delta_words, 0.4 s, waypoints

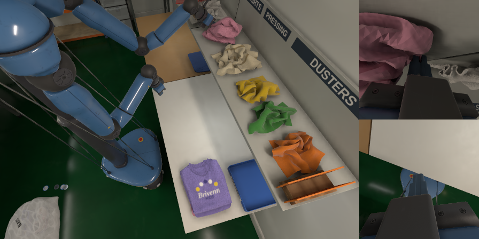R -139 801 665, 11 97 23, 70 9 -71, 0. L 184 580 970, 64 68 37, -53 4 85, 4. Base. Camera 1002, -3 86 51, 100 3 0

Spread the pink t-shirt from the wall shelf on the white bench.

R up 1 away 1 tipaway 0 open 1 L left 5 up 25 near 5 cw 1 tipright 4 close 4 B500500500
